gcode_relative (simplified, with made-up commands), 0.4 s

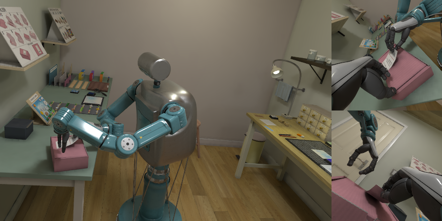R 519 -14 915, 82 -2 -57, 57 -10 82, 0, tips 16 41 123, 22 51 125, 5 53 125. L 598 100 924, 0 0 -100, -1 100 0, 34, tips 15 -23 125, 21 -71 125, 4 -71 125. Base. Camera 733 1230 1570, -47 -81 -34, -88 44 16

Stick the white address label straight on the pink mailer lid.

T1 G91 G1 X-6.9 Y0.0 Z-19.8
T2 G91 G1 X0.0 Y0.0 Z0.0 A0.0 B0.0 C0.0 S33.4
